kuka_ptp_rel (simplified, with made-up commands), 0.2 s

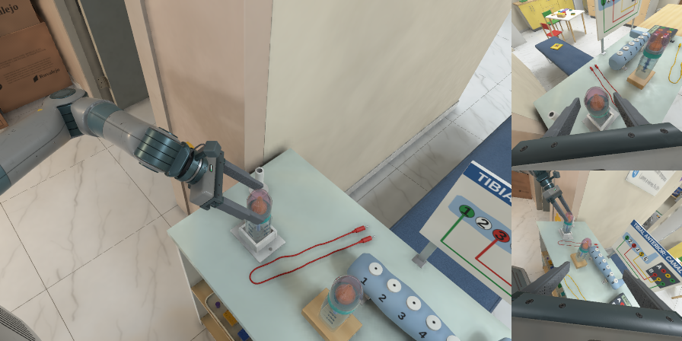R joints -16 68 71 127 -70 91 -23, 401 -476 355, 69 43 -59, 68 -67 30, 128. L joints 72 32 -69 125 -129 72 44, 606 -15 167, 52 -52 -68, -71 -71 1, 80. Torso joints 639. Base. Camera 254 -329 878, 46 42 -79, 69 -72 2

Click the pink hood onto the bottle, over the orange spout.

R: PTP_REL {A1 -0.01, A2 -0.06, A3 -0.01, A4 0.02, A5 -0.02, A6 0.00, A7 -0.03}
L: PTP_REL {A1 2.81, A2 1.81, A3 1.73, A4 2.81, A5 3.95, A6 1.88, A7 1.17}
